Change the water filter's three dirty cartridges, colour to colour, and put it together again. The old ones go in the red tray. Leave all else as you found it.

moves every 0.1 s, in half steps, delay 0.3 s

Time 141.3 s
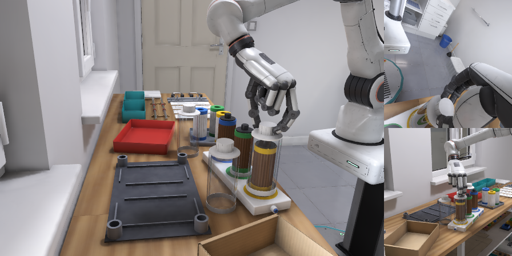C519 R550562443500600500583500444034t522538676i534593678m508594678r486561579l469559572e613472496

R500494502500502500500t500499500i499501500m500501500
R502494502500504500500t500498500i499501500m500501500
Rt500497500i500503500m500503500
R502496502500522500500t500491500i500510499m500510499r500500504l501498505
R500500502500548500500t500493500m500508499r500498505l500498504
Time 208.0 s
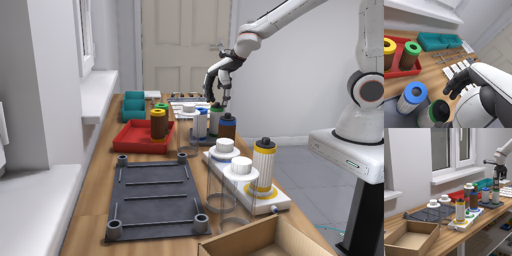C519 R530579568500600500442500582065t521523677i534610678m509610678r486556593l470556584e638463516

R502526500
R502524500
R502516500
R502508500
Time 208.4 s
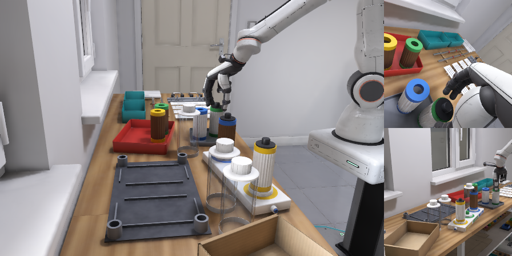C519 R530584568500600500442500582065t521523677i534610678m509610678r486557593l470556584e635463517

R502504500
hold
hold
hold
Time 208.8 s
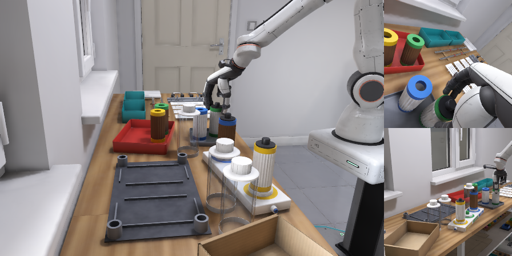C519 R530588568500600500442500582065t521523677i534610678m509610678r486557593l470556584e633464518

Rt500506500i500494500m500494500
Rt500511500i500489500m500488500
Rt500512500i500488500m500487500
Rt500501500i500488500m500488500
Rt501510498i499496499m499496498r500500499l500500499
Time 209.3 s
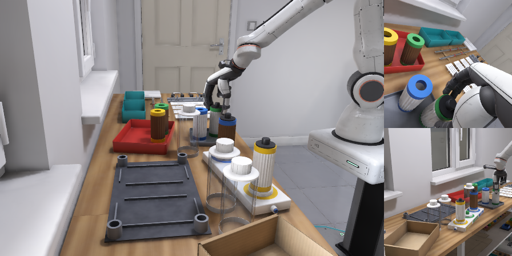C519 R530588568500600500442500582058t521527677i534606678m509606678r486557593l470556584e633464518

Rt502524495i498493498m499493496r500500496l500500496
Rt504536491i498490497m499490495l501500496
R500494500t503532492i498487497m500487495r500500496l501501496
R500476498t503532492i498483496m500483495r500500496l501501496
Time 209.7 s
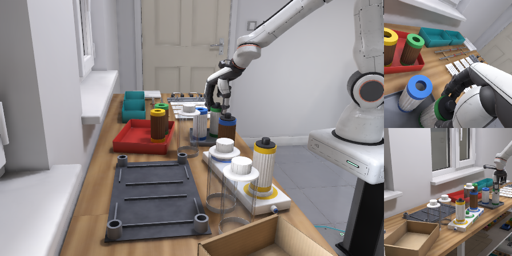C519 R530588568500600500442500582050t521528677i534599678m509599679r486557593l470556584e633464518

R500454498502500500500r500501496
R502428500t502532492r500501496l500501497
R502410500r500501496l500501497
R500396500
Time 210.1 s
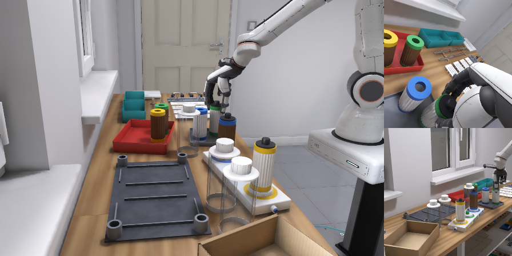C519 R530585568500600500443500582048t522531676i534601678m509600678r486557587l470557578e634463518

R500390498r499501497l500501497
R500388498
R501388494498496498500r499502498l500501498
R504398472498484498500
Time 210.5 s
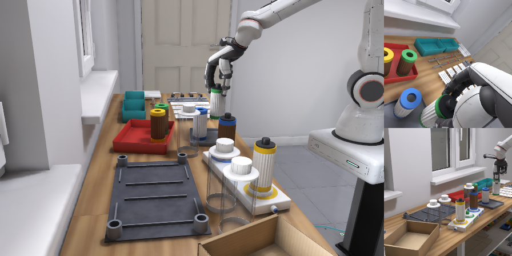C519 R530566568499600501443499582048t521531676i534601678m509600678r486558582l470558575e643462515

R507416445500470500500
R511446417500454500500m500484494r500502499
R511474399498442500500
R512490390498438500500
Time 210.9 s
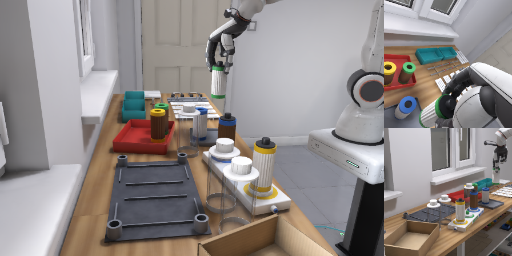C519 R530543564500600500436500577048t521531676i534601678m509600678r486559580l469559573e652462512

R512492390498438500500
R514492388498436500500
R512492390496436500500
R512492390496436498500
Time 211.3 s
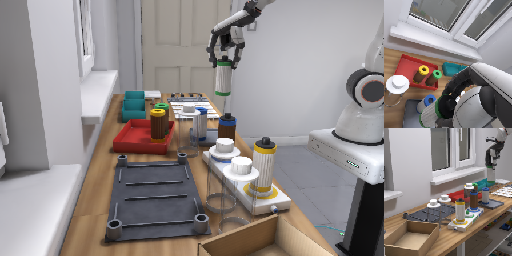C519 R533538543500600502410499544048t521531677i534601678m509600678r486561580l469559572e664463509

R512492388496436498500
R512494390494438501500
R512494390494438501500
R512492390496438498500
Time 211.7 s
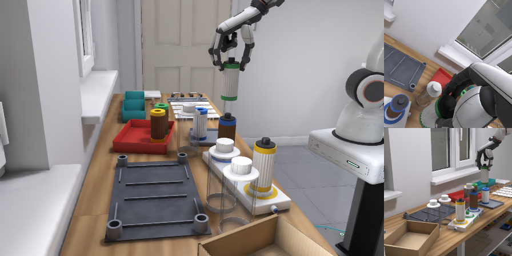C519 R535536522500600502400500504048t521531677i534601678m509600678r486561580l469559572e671464509

R512492388496436498500
R512492388496436498500
R513498392494438499500
R512524405494446499500
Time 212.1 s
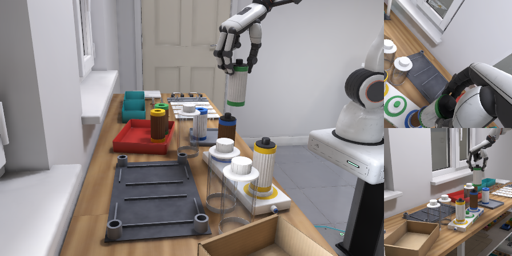C519 R538534495499600502411500454048t521531677i534601678m509600678r486561580l469559572e669463511

R509556425496458498500
R506586455496474498500
R503602486
R500608500
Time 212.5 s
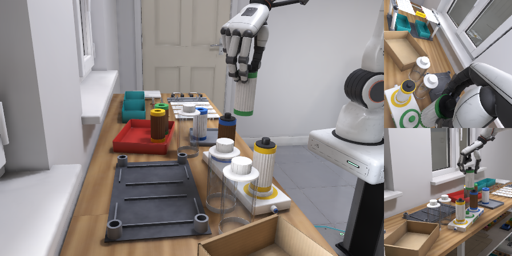C519 R540537474499600501439501421048t521531677i534601678m509600678r486561580l469559572e661462513

R500600502
R502582502
R502562504
R502534504
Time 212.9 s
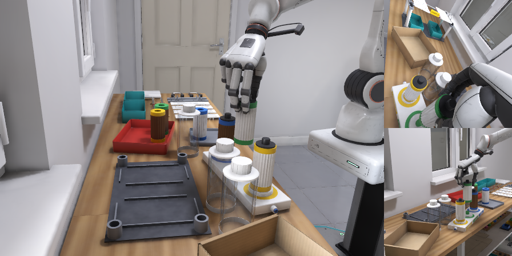C519 R541558470500600500445500416048t521531677i534601678m509600678r486561580l469559572e653462512

hold
hold
hold
R502508502500498500500
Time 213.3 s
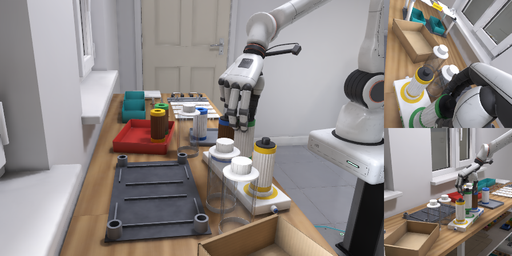C519 R541569470500600500445500417048t521531677i534601678m509600678r486561580l469559572e648462512

R500518502
R500522502
R500520502
R502520502
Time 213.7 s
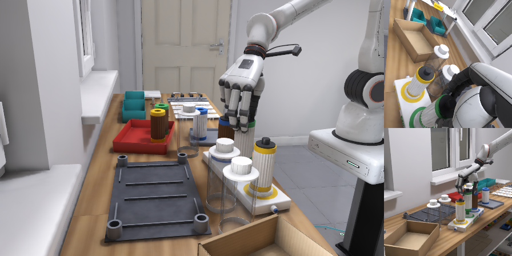C519 R541571470500600500446500416048t521531677i534601678m509600678r486561580l469559572e648462512

R502520500
R502520500
R500518500
R500510502
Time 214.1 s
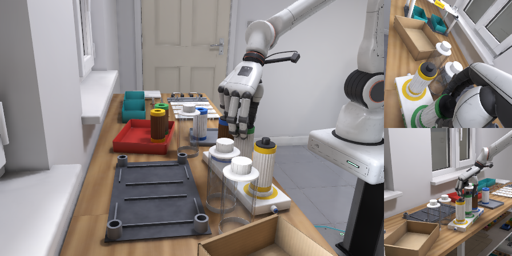C519 R541576470500600500446500416048t521531677i534601678m509600678r486561580l469559572e645462511

hold
hold
Rt501524494i498488497m500488496
R502500500t500508499i499496499m500496499
Rt500499500i500501500m500501500
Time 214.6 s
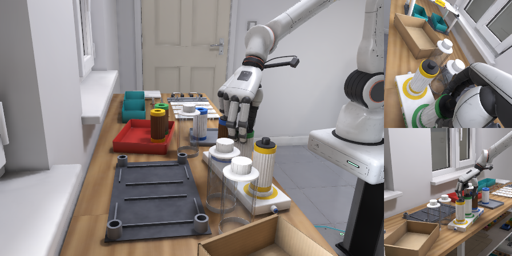C519 R541578470500600500445500416048t521531676i534600678m509600678r486561580l469559572e643462511

Rt500499500i500501500m500501500
Rt500499500i500502500m500502500
R500498502t500498500i500502500m500502500
Rt501495500i500506500m500506500r500499502l500499502
R500494500t501490500i500510500m500511500r500500505
R502478500t500492500r500498505l501498507
R502458502t500496500i499505500r500497509l501499505
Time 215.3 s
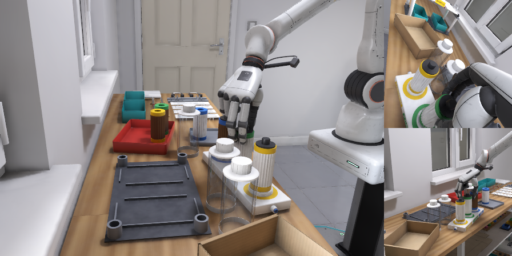C519 R541578470500600500445500416055t521528677i534604678m509604678r486561580l469559572e643462511

R500436502r500498507
R499428508r500499507l501498504
R489436533r500500503l501498504
R479456560r500500502l501499504
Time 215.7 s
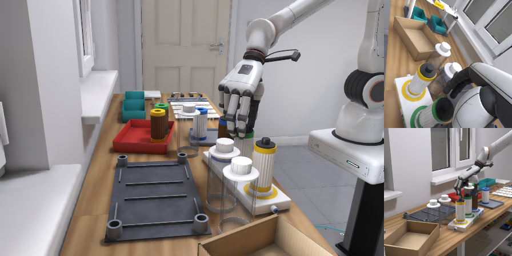C519 R541572470500600500446500416073t521519677i534613678m509614678r486558588l469557579e646462511

R473478579r500500501
R470494587l500500502
R471506585502498500500l500500501
R476516572
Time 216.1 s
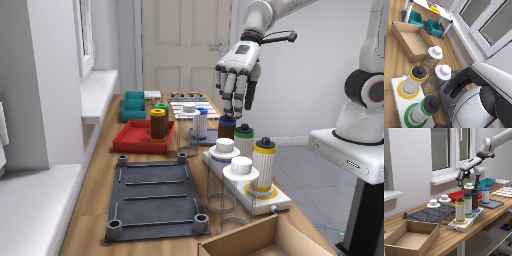C519 R538560479499600500446499416073t521519677i533614678m509614678r486557593l470555583e650462512

R484528548
R490532527
R497522510
R500508502500500500500
